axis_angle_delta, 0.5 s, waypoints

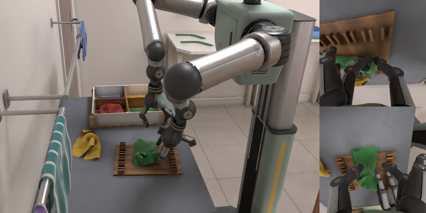R 388 -44 107, 0 1 -100, -99 11 0, 44, tips 0 -32 145, 23 100 131, 0 30 146, -23 103 129. L 387 117 47, 35 -11 -93, 30 95 0, 1, tips 0 10 146, 23 -88 140, 0 -9 148, -23 -88 140. Base. Camera 572 1188 800, -15 -89 -44, -99 15 3

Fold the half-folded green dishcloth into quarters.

right position: 0.0 0.1 -1.3; rotation: 0.03 1.00 -0.02 1.8; gripper: 2.7; thumb: 0.0 0.8 0.0; index: 0.0 0.2 -0.2; middle: 0.0 -0.8 0.0; ring: 0.0 0.0 0.0
left position: 0.1 0.6 0.1; rotation: 0.20 0.31 -0.93 15.5; gripper: 0.1; thumb: 0.0 -0.8 -0.4; index: 0.0 0.0 0.0; middle: 0.0 1.0 -0.4; ring: 0.0 0.0 0.0
